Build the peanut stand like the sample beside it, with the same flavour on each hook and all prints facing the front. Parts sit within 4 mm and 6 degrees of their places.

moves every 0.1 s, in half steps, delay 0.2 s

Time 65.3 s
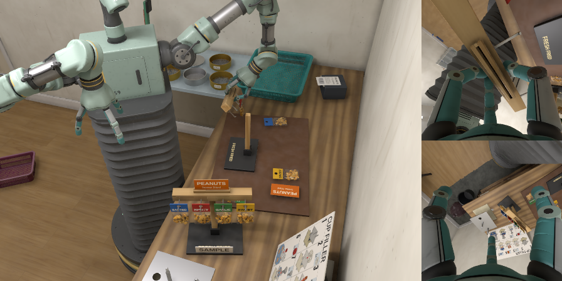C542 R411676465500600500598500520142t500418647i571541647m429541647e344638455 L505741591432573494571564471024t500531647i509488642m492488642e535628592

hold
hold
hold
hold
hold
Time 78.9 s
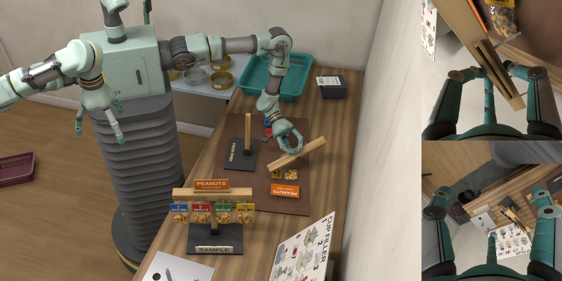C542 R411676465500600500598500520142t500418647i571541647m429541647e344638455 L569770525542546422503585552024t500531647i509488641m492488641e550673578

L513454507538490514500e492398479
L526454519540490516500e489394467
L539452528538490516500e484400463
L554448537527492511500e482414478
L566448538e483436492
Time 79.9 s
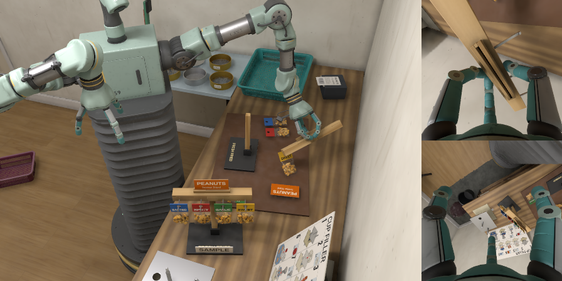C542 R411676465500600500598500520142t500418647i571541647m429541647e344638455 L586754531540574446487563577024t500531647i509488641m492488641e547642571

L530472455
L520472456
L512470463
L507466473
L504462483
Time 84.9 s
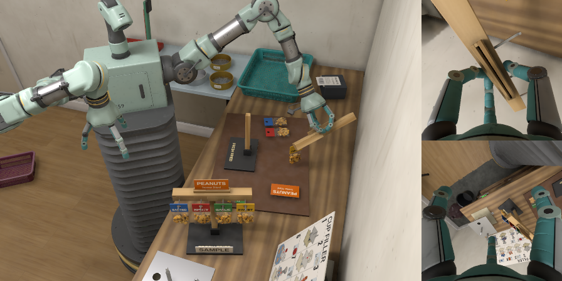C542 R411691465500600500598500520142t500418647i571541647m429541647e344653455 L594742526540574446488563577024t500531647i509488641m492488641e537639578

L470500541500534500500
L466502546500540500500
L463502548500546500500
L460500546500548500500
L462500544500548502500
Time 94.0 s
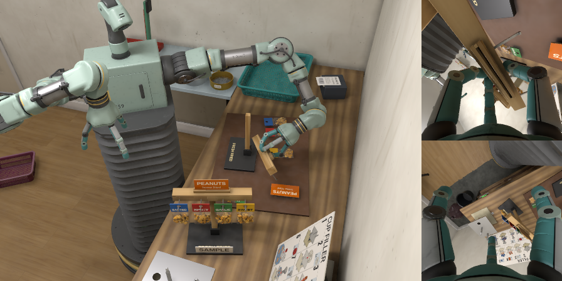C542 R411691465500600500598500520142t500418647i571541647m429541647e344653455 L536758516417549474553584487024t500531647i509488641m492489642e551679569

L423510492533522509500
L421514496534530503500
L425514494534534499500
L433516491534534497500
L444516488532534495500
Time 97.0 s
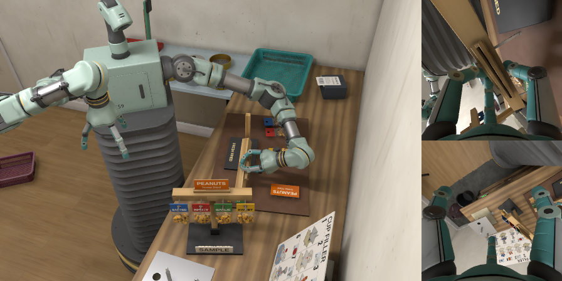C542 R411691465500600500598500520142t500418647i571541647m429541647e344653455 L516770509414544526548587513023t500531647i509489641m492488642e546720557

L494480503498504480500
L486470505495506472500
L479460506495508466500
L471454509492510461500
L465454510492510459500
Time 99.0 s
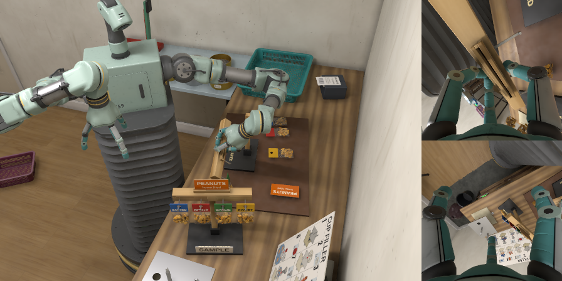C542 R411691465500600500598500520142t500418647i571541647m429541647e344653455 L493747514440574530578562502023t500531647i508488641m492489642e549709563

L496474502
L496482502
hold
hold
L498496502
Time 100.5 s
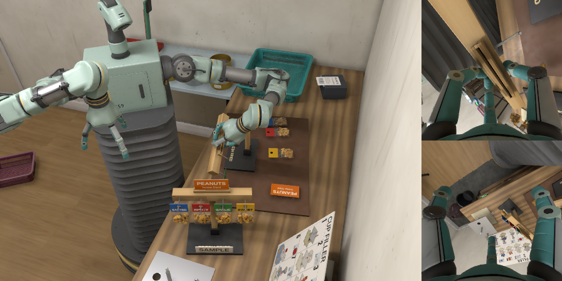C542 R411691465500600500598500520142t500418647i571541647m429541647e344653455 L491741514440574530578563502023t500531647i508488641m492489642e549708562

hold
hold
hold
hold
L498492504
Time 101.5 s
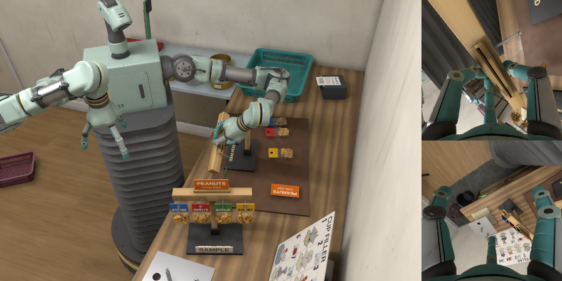C542 R411691465500600500598500520142t500418647i571541647m429541647e344653455 L492738515440574530578563502023t500531647i508488641m492489642e550706563

L571408547500494500500
L582420560500494500500e485312586
L589434569500494498500e468318584
L594454579498494498500
L595470587498494498500
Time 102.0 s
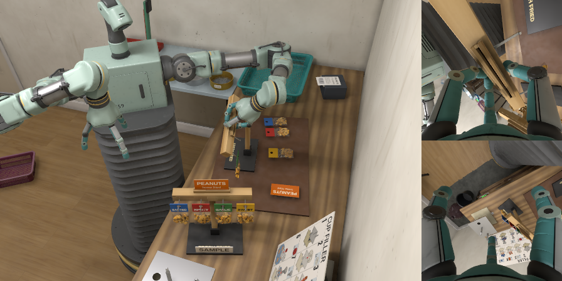C542 R411691465500600500598500520142t500418647i571541647m429541647e344653455 L505722521439574528578563505023t500531647i508488641m492489642e551681575

L596488593500494500500
L594502595500494500500
L592514597
L590522597500496498500
L588528598500496498500
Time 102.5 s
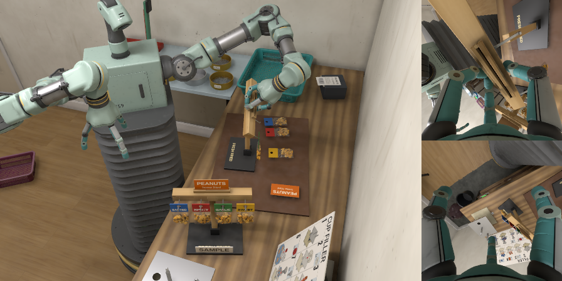C542 R411691465500600500598500520142t500418647i571541647m429541647e344653455 L523716536437574525577563508023t500531647i508488641m492489642e542655589

L586532598500496498500
L584536596502496498500
L584540596
L584542596502498498500e515526490
L582544596500498498500
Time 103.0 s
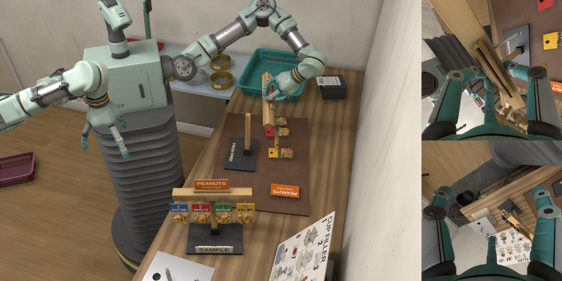C542 R411691465500600500598500520142t500418647i571541647m429541647e344653455 L544723557436574522577563511023t500531647i508488641m492489642e538649592

L580546594500498498500
L578548591500496500500
L571548585
L562546574
L544542558502498498500
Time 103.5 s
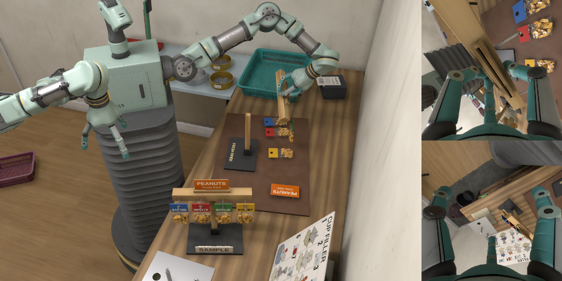C542 R411691465500600500598500520142t500418647i571541647m429541647e344653455 L559731574436574520577563513023t500531647i508488641m492489642e542655590

L527536544
L513524527
L504512516
hold
L498500504
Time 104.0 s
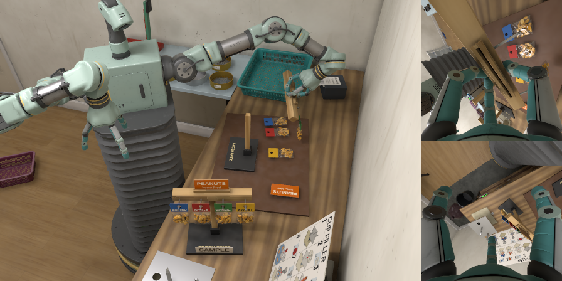C542 R411691465500600500598500520142t500418647i571541647m429541647e344653455 L571741588436574519576563515023t500531647i508488641m492489642e546666586

hold
hold
hold
hold
L496496500
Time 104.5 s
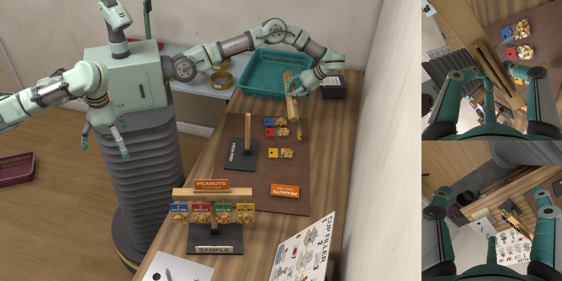C542 R411691465500600500598500520142t500418647i571541647m429541647e344653455 L571742588436574520577562515023t500531647i508488641m492489642e546667586

hold
L496494498
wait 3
L488502501496498500500
L482508500494496501500
L478518500
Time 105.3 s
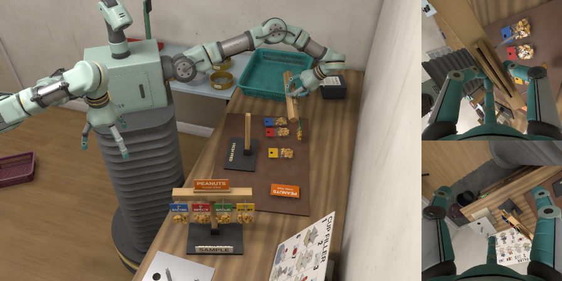C542 R411691465500600500598500520142t500418647i571541647m429541647e344653455 L571742588436574520577562515023t500531647i508488641m492489642e546666586

L478522500
L472524501
L464522500
L452516501
L438510500502500500500
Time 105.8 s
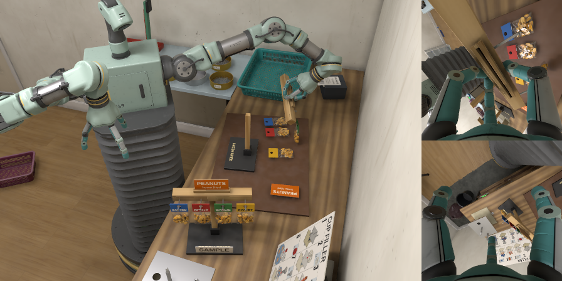C542 R411691465500600500598500520142t500418647i571541647m429541647e344653455 L567746588435574517576563515023t500531647i508488641m492489642e545666588

L428510501e480474536
L424514502
L424524502
L428532501
L436538501498498504500
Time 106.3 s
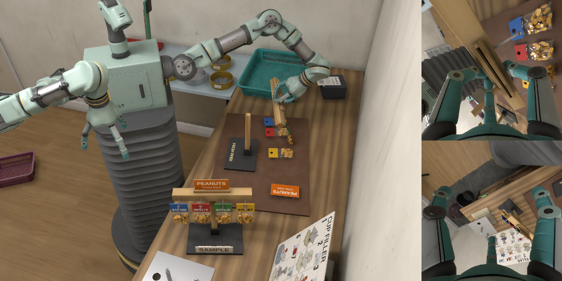C542 R411691465500600500598500520142t500418647i571541647m429541647e344653455 L556750588435574518576563515023t500531647i508488641m492488642e542661595

L448542499499498512500
L462544498500496520500
L476544498501494528500
L488544499499492530500
L494542501499492530500
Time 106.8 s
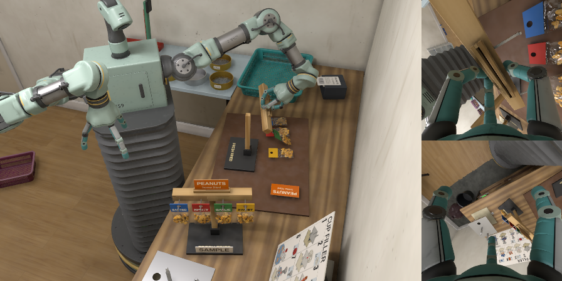C542 R411691465500600500598500520142t500418647i571541647m429541647e344653455 L543758588431571517572567516023t500531647i508488641m492488642e542663597

L496538498501494526500
L496532498500496522500
L494524499501498514500
L494516501501498510500
L494510501500500504500
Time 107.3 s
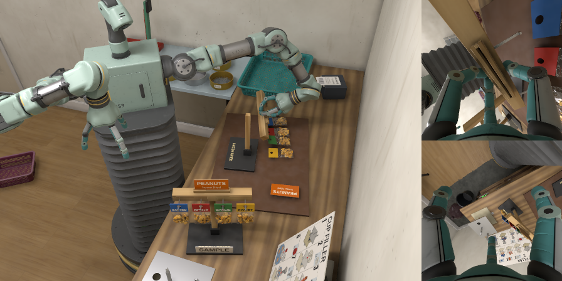C542 R411691465500600500598500520142t500418647i571541647m429541647e344653455 L542766587418556513558579519023t500531647i508488641m492489642e548678588

L496508500
L496506500
L494502503
L488500501
L484498502
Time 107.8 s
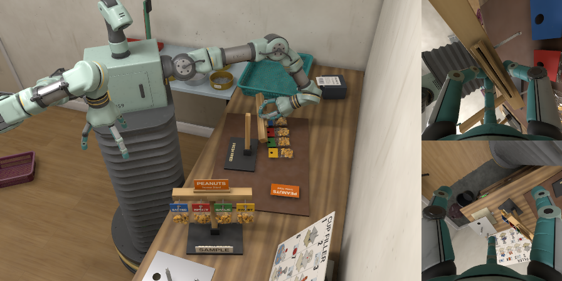C542 R411691465500600500598500520142t500418647i571541647m429541647e344653455 L541770587415551513553582520023t500531647i508488641m492489642e549683585

L480496502
L478492502
L476484502500500496500
L476476500499502492500
L476462500499502486500
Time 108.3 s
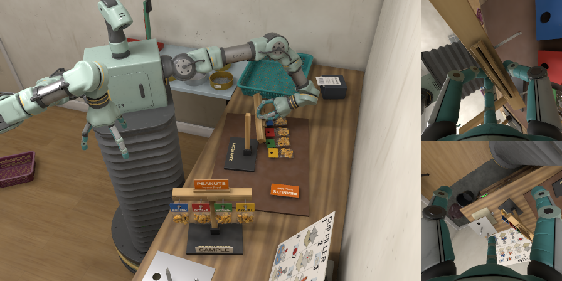C542 R411691465500600500598500520142t500418647i571541647m429541647e344653455 L539770587415551513553582520023t500531647i508488641m492489642e548681586

L478454500500504484500e478438540
L482460502501504486500e479448534
L488474501e486470522
L494486503e493490511
Le498498502
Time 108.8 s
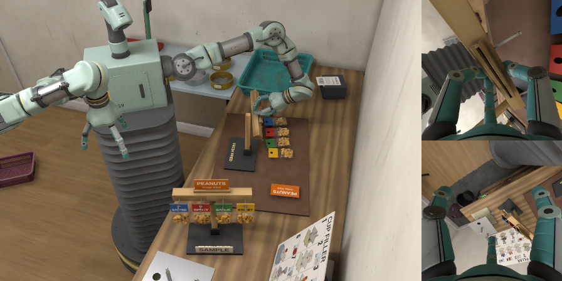C542 R411691465500600500598500520142t500418647i571541647m429541647e344653455 L534764587420558515560578519023t500531647i508488641m492489642e545671593

hold
hold
hold
hold
hold
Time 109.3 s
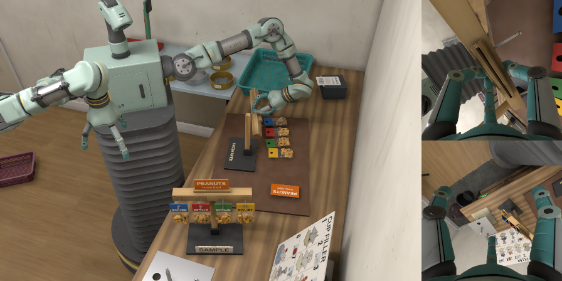C542 R411691465500600500598500520142t500418647i571541647m429541647e344653455 L534763587421559515561577518023t500531647i508488641m492489642e544669594

hold
hold
L498498502
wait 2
L514496497499496508500
L529496489500494516500
L539504486498492522500
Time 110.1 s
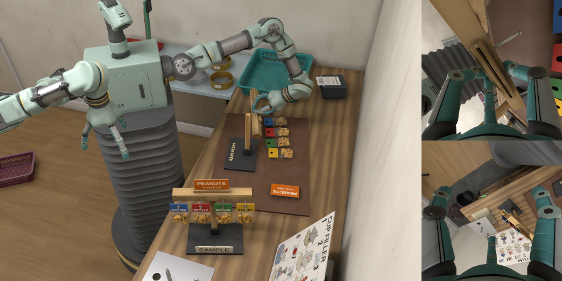C542 R411691465500600500598500520142t500418647i571541647m429541647e344653455 L534763587421559515561577518023t500531647i508488641m492489642e544669594

L539512488498492522500
L527512493500494516500
L516508496
L504502500500498504500
hold
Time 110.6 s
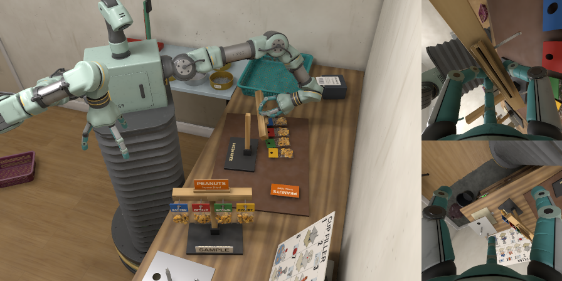C542 R411691465500600500598500520142t500418647i571541647m429541647e344653455 L541764585413548511549585521023t500531647i508489641m492489642e548680586

hold
hold
hold
L502504504500502500500
L505512506500504500500
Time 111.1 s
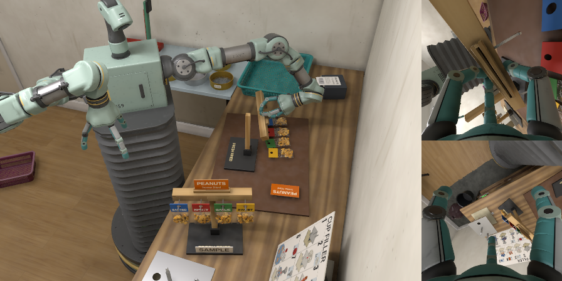C542 R411691465500600500598500520142t500418647i571541647m429541647e344653455 L541765584412547510548585521023t500531647i508488641m492489642e549682585

L507518505
L507518505
L505514506
L503508506
L503502508
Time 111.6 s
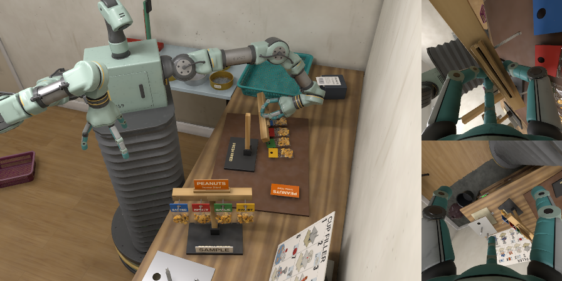C542 R411691465500600500598500520142t500418647i571541647m429541647e344653455 L543767585412547511548585520023t500531647i508488641m492489642e549685583

L503500510
L505498512
L505498512
L505496514
L505496514
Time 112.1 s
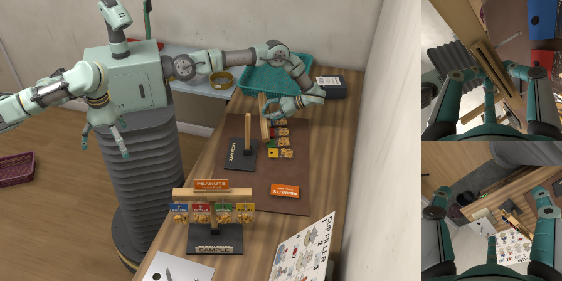C542 R411691465500600500598500520142t500418647i571541647m429541647e344653455 L544769587412547512548585520023t500531647i508489641m492489642e550688582

hold
hold
L496496498502500500500
L494494497
L491488493
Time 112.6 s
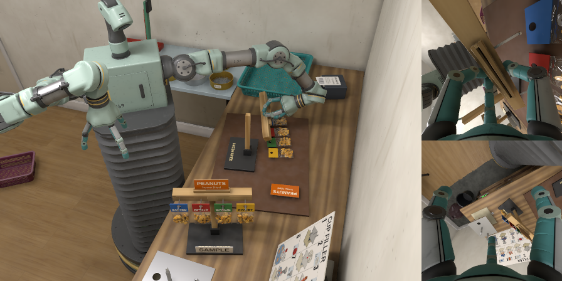C542 R411691465500600500598500520142t500418647i571541647m429541647e344653455 L545769588412547512548585520023t500531647i508489641m492489642e550689582

L487480495
L483468494
L481460492
L483466494
L487476495
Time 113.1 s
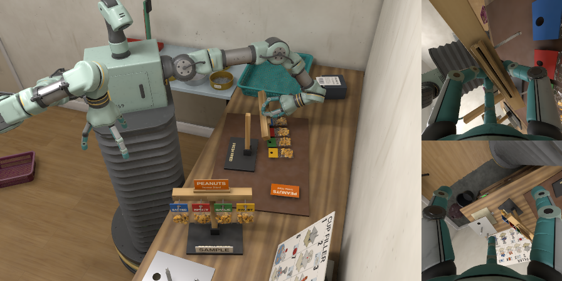C542 R411691465500600500598500520142t500418647i571541647m429541647e344653455 L544767587412547512548585521023t500531647i508488641m492489642e549685583

hold
hold
hold
hold
hold
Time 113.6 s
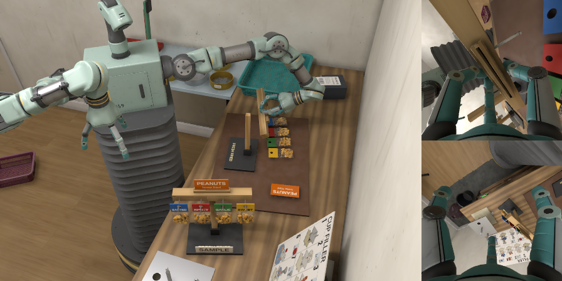C542 R411691465500600500598500520142t500418647i571541647m429541647e344653455 L542763586412547512548585521023t500531647i508488641m492489642e549681585

L495496468500502502500
L495498434502504504500
L499504410500502502500
L503508411498498498500
L504508437
L500504464
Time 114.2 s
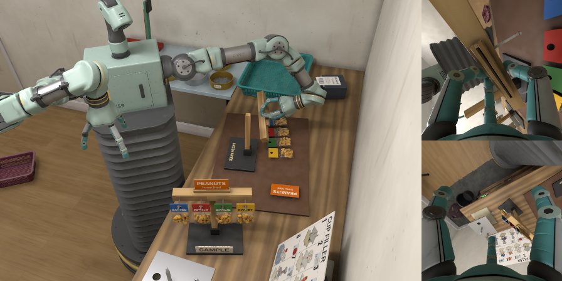C542 R411691465500600500598500520142t500418647i571541647m429541647e344653455 L542763580412546513548585521023t500531647i508488641m492489642e549683584

hold
hold
hold
hold
L502506502500498500500
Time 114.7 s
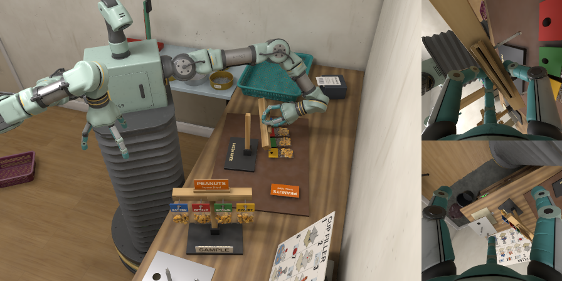C542 R411691465500600500598500520142t500418647i571541647m429541647e344653455 L543764569412547512548585521023t500531647i508488641m492489642e550685582

L506514503
L507518505
L507518505
L505512506500500498500
L502508504
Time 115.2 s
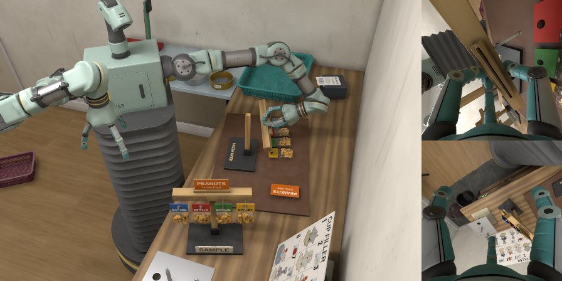C542 R411691465500600500598500520142t500418647i571541647m429541647e344653455 L544767570412546511548585521023t500531647i508488641m492489642e550687580

L500504498
L499500492
L499498488
L497496488
L497496492
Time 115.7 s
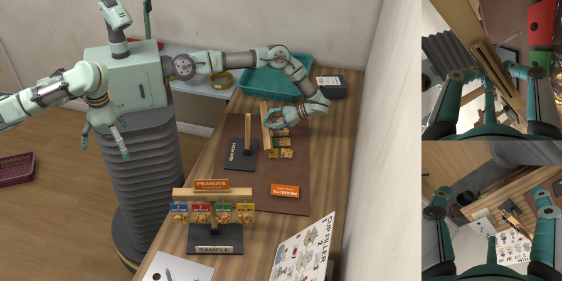C542 R411691465500600500598500520142t500418647i571541647m429541647e344653455 L545769569412547511548585521023t500531647i508488641m492489642e550690579

hold
L496496504
L497494508
L493488507
L490480503
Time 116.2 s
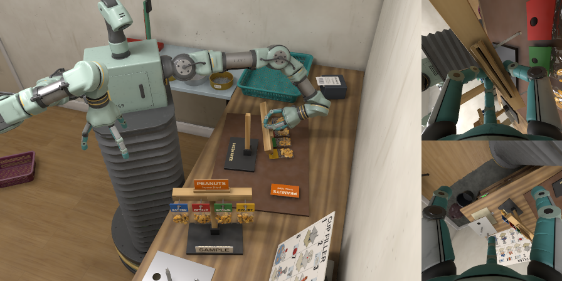C542 R411691465500600500598500520142t500418647i571541647m429541647e344653455 L545769568412547511548585521023t500531647i508488641m492489642e550690579

L483468496
L481460492
L483466494
L488476497
hold
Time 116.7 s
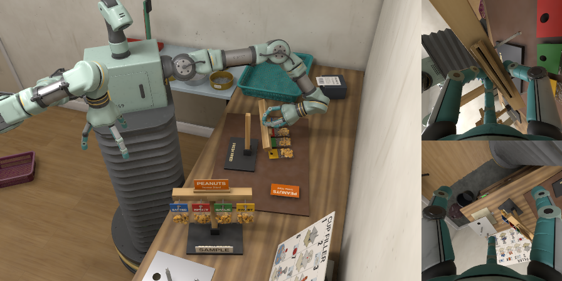C542 R411691465500600500598500520142t500418647i571541647m429541647e344653455 L543765568413547511548585521023t500531647i508488641m492489642e550686581

hold
hold
L498466484
L499440472
L499438472
L498460484
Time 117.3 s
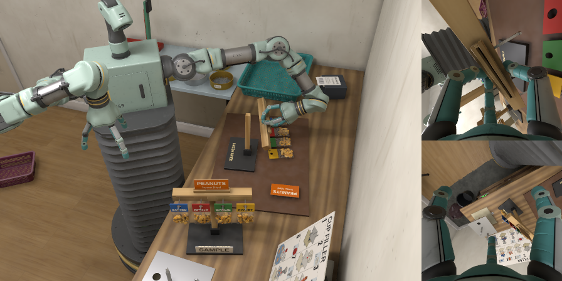C542 R411691465500600500598500520142t500418647i571541647m429541647e344653455 L542762567412547511548585521023t500531647i508489641m492489642e549683583

Le499506508
L498492498
hold
hold
hold
